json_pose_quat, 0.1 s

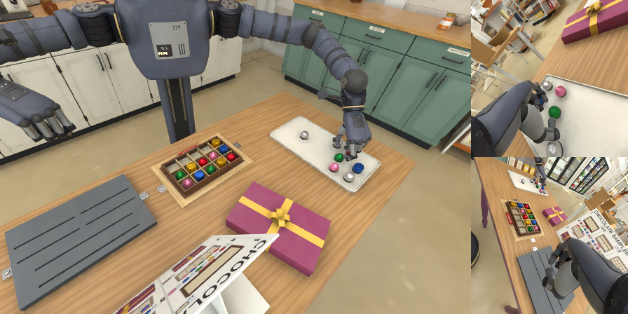R 500 -300 179, 0 0 -100, 50 87 0, 0, tips 17 35 107, 18 58 108, 7 43 74, -10 40 66, -21 39 60. L 605 446 18, 1 0 -100, -98 19 -1, 22, tips 17 -21 106, 17 -73 108, 6 -44 74, -10 -40 66, -21 -39 59. Base. Camera 966 -67 515, -64 26 -72, 33 94 4
{"right": {"position": [0.500, -0.300, 0.179], "rotation": [0.000, -0.258, -0.966, -0.001], "gripper": 0.000, "thumb": [0.017, 0.035, 0.107], "index": [0.018, 0.058, 0.108], "middle": [0.007, 0.043, 0.074], "ring": [-0.010, 0.040, 0.066], "little": [-0.021, 0.039, 0.060]}, "left": {"position": [0.605, 0.446, 0.018], "rotation": [0.001, -0.638, 0.770, -0.003], "gripper": 0.022, "thumb": [0.017, -0.021, 0.106], "index": [0.017, -0.073, 0.108], "middle": [0.006, -0.044, 0.074], "ring": [-0.010, -0.040, 0.066], "little": [-0.021, -0.039, 0.059]}, "base": [0.000, 0.000, 0.000]}

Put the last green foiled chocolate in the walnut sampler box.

{"right": {"gripper": 0.001, "middle": [0.006, 0.044, 0.074], "ring": [-0.010, 0.040, 0.065], "little": [-0.022, 0.040, 0.059]}, "left": {"position": [0.607, 0.446, 0.002], "rotation": [-0.001, -0.638, 0.770, 0.000], "gripper": 0.015, "thumb": [0.017, -0.025, 0.106], "index": [0.017, -0.068, 0.108], "little": [-0.021, -0.038, 0.059]}}
